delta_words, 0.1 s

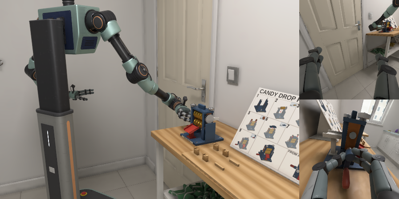R 216 414 1287, 32 13 -94, -91 -23 -34, 11, tips 0 -15 144, 12 14 145, -12 14 145. L -468 408 1889, 99 2 -10, -10 19 -98, 126, tips 0 75 145, 12 -74 147, -12 -74 147. Base. Camera 1339, 0 23 97, 100 2 0

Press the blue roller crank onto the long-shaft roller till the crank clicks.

R right 4 up 1 near 10 close 11t500525488i500477488m500476487 L right 0 B500500500
